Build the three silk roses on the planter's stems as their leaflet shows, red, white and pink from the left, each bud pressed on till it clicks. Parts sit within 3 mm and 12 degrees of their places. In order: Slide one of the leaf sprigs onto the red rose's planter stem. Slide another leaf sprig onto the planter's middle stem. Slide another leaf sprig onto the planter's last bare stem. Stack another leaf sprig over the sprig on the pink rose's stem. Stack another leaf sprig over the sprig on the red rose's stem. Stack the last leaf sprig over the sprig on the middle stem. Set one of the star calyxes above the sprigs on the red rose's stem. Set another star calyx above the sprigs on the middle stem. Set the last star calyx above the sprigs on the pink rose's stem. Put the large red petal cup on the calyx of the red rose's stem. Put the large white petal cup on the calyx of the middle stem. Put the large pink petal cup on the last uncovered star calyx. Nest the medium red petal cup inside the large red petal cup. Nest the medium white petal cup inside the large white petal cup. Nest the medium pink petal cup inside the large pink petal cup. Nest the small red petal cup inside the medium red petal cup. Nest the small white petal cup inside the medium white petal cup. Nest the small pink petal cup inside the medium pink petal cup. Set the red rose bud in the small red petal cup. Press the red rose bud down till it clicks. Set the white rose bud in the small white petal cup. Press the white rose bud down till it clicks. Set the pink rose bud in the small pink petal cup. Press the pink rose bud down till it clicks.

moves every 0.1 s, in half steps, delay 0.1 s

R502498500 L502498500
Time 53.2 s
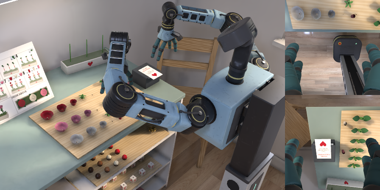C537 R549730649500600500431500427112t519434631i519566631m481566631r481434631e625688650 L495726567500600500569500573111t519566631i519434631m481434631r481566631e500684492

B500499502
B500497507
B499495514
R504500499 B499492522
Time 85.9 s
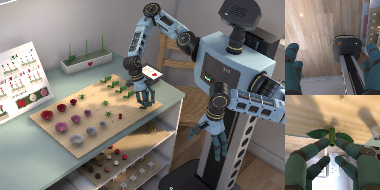C537 R534784616543587475551500586008t519488632i519512632m481511631r481489631e535702694 L579726489500600500436500577111t519566631i519434631m481434631r481566631e654685485

Rm500495500r500506500
Rt500504499i500493497m500497498r500503498
hold
Ri500494498
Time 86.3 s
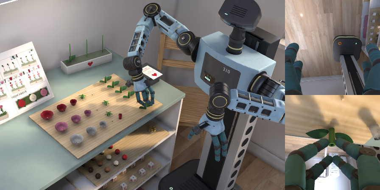C537 R534784616543587475551500586008t519487631i519512632m481507632r481493632e535702694 L579726489500600500436500577111t519566631i519434631m481434631r481566631e654685485

hold
hold
R502492500
R502482502
R498466502500502500500
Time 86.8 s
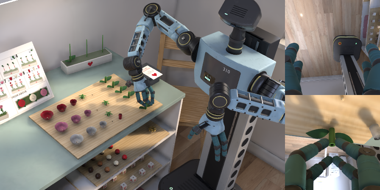C537 R534784616543587475551500586007t519488631i519511631m481507630r481493630e535701694 L579726489500600500436500577111t519566631i519434631m481434631r481566631e654685485

R495452505500508500500e522486513
R481444511500516500500
R470444519500528500500
R457448525500536498500
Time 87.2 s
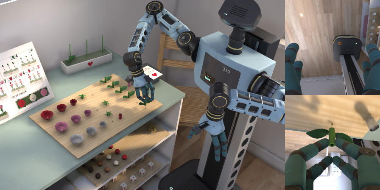C537 R533777617542587473554500584007t519488631i519511631m481507630r481493630e538699696 L579727489500600500436500577111t519566631i519434631m481434631r481566631e654685485

R446452528500544498500
R438456532500546500500
R434460534500548500500
R433462536500550500500
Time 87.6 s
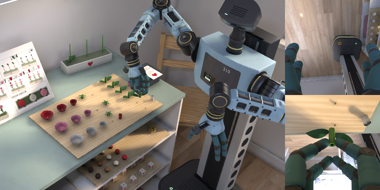C537 R524769621535587465572499570007t519488631i519511631m481507630r481493630e546694699 L579726489500600500436500577111t519566631i519434631m481434631r481566631e654685485

R433464538500550500500
R433466540500548500500
R434466542500548500500
R436466544500548500500
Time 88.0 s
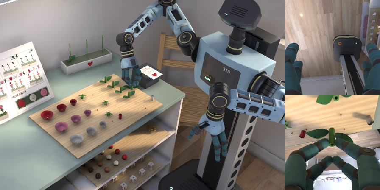C537 R512763627524587456588499547007t519488631i519511631m481507630r481493630e552690701 L579726489500600500436500577111t519566631i519434631m481434631r481566631e654685485

R436468546500550500500e525492506
R436468548500550502500
R437470550500550502500
R439470552500548502500
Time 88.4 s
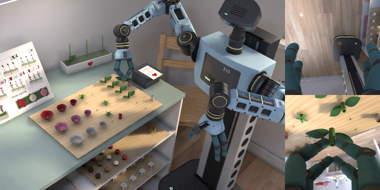C537 R501758635511586451598499520007t519488631i519511631m481507630r481493630e557688702 L579726489500600500436500577111t519566631i519434631m481434631r481566631e654685485

R441470553500548500500
R444472557500548500500
R444472559500550500500
R446472561500550500500
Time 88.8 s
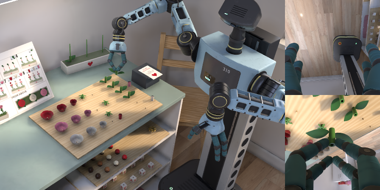C537 R489752645495586450599499488007t519488631i519511631m481507630r481493630e560685702 L579726489500600500436500577111t519566631i519434631m481434631r481566631e654685485

R447472563500550502500
R449474564500548502500
R451474566500548500500e508488497
R452476568502548500500e505488495
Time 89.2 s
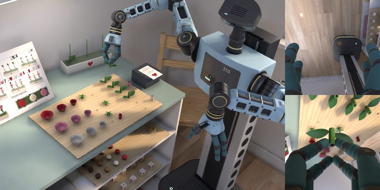C537 R480748656481586453592499461007t519488631i519511631m481507630r481493630e562682701 L579726489500600500436500577111t519566631i519434631m481434631r481566631e654685485

R454476570502550500500
R454478570500550502500
R456478571500550502500
R456478573500550502500
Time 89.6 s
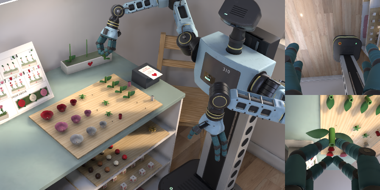C537 R472745666471587459580498440007t519488631i519511631m481507630r481493630e562681700 L579726489500600500436500577111t519566631i519434631m481434631r481566631e654685485

R458478573502548500500
R459480575500548500500
R459482575500548502500
R459482575500550502500
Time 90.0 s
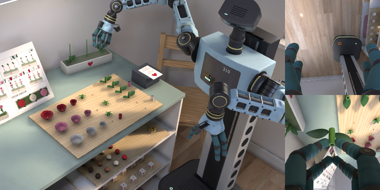C537 R465742679461587469560498420007t519488631i519511631m481507630r481493630e561678698 L579726489500600500436500577111t519566631i519434631m481434631r481566631e654685485

R461484575502550502500
R461484575502550502500
R461486575502550500500
R459488575500550500500e463496485
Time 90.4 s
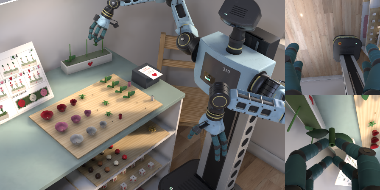C537 R457739692454587481535499406007t519488631i519511631m481507630r481493630e558675696 L579726489500600500436500577111t519566631i519434631m481434631r481566631e654685485

R456492573500550502500e459502486
R454494572500548502500
R456498569502548502500
R462504558502542500500
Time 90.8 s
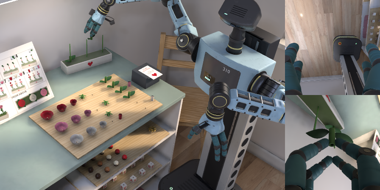C537 R450738704450587495507498400007t519488631i519511631m481507630r481493630e551675694 L579726489500600500436500577111t519566631i519434631m481434631r481566631e654685485

R470512545502534500500
R480514529500522502500
R492514515
R499510506
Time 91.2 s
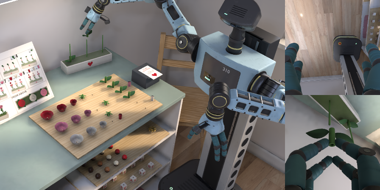C537 R443740713451587506486498401007t519488631i519511631m481507630r481493630e543677691 L578726489500600500436500577111t519566631i519434631m481434631r481566631e654685485

hold
R502500502502500500500
hold
hold
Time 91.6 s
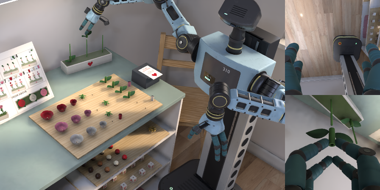C537 R443741714450587507485499401007t519488631i519511631m481507630r481493630e543678691 L579726489500600500436500577111t519566631i519434631m481434631r481566631e654685485

R504498499
R504500499
R504502499
R502508500
R502512500
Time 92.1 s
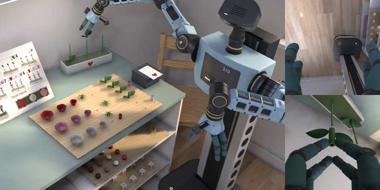C537 R443741714451587507485499401007t519488631i519511631m481507630r481493630e543678691 L579726489500600500436500577111t519566631i519434631m481434631r481566631e654685485

R502516500
R502514500
R502512500
R502508500
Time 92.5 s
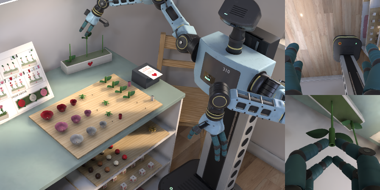C537 R443744714451587507485499401007t519488631i519511631m481507630r481493630e543679691 L579726489500600500436500577111t519566631i519434631m481434631r481566631e654685485

hold
R504502499
hold
hold
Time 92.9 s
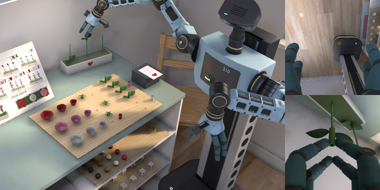C537 R443745714451587507485499401007t519488631i519511631m481507630r481493630e542679691 L579726489500600500436500577111t519566631i519434631m481434631r481566631e654685485

hold
hold
hold
R504496499
hold
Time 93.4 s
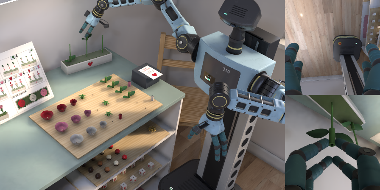C537 R443745714451587507485499401007t519488631i519511631m481507630r481493630e542679691 L579726489500600500436500577111t519566631i519434631m481434631r481566631e654685485

hold
hold
R502502500
R502510500
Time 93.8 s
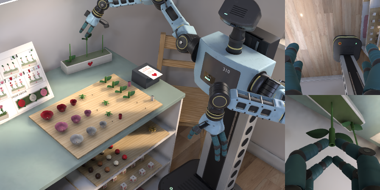C537 R443745714451587507485499401007t519488631i519511631m481507630r481493630e542679691 L579726489500600500436500577111t519566631i519434631m481434631r481566631e654685485

R504522499
R504532499
R504540499
R502546500
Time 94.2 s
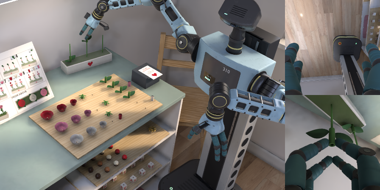C537 R443749714451587507485499401007t519488631i519511631m481507630r481493630e542680691 L579726489500600500436500577111t519566631i519434631m481434631r481566631e654685485

R502548500
R504550499
R504550499
R504550499
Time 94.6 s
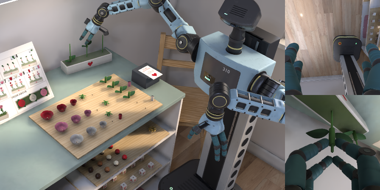C537 R443759714451587507485499401007t519488631i519511631m481507630r481493630e540684692 L579726489500600500436500577111t519566631i519434631m481434631r481566631e654685485

R504550499
R502550500
R502548500
R504542499
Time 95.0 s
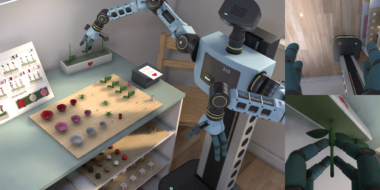C537 R443766714451587507485499401007t519487631i519511631m481507630r481493630e538686692 L579726489500600500436500577111t519566631i519434631m481434631r481566631e654685485

R504532499
R504522499
hold
hold
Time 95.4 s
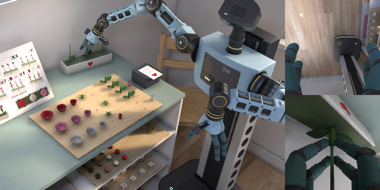C537 R443772714451587507485499401007t519487631i519511631m481507630r481493630e537689692 L579726489500600500436500577111t519566631i519434631m481434631r481566631e654685485

R502500500
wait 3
Rt500502500i500498500m500499500r500501500
Rt500499500i500499500m500501500r500501500
Rt500498500i500502500m500502500r500498500
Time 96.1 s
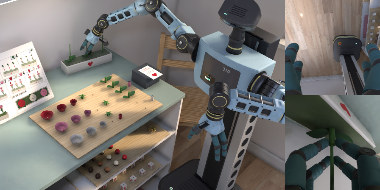C537 R443773714451587507485499401008t519487631i519511632m481507630r481493630e536690692 L579726489500600500436500577111t519566631i519434631m481434631r481566631e654685485

Rt500496500i500504500m500504500r500496500
Rt500491500i500509499m500511500r500489500
Rt500494499m500511500r500489500
Rt500498499i500505499
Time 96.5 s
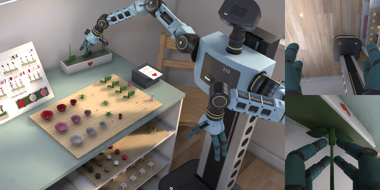C537 R443773714451587507485499401017t519482631i519516632m481511631r481488631e536690692 L579726489500600500436500577111t519566631i519434631m481434631r481566631e654685485

hold
hold
hold
R504482501
R504462499
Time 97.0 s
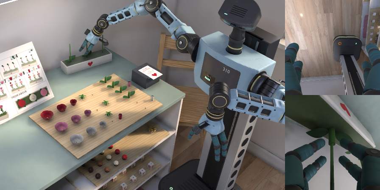C537 R443773714451587507485499401024t519480630i519520631m481519631r481480631e536690692 L579726489500600500436500577111t519566631i519434631m481434631r481566631e654685485

R504428499
R504400497
R507380493
R515376482e535442493
